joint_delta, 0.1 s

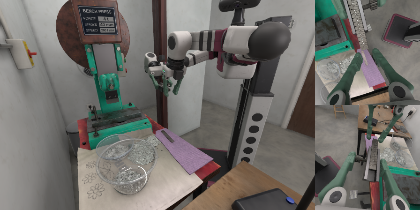R joints 74 -15 26 -115 94 -88, 413 221 200, -49 70 -52, 82 57 -1, 60. L joints 11 97 136 106 -74 -8, 363 320 196, 16 -26 -95, -83 -55 1, 27. Torso joints 656. Camera 291 914 393, 20 -89 -40, -98 -21 -4

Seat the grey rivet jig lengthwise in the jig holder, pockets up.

R497500507501502502487 L498504502501505500473
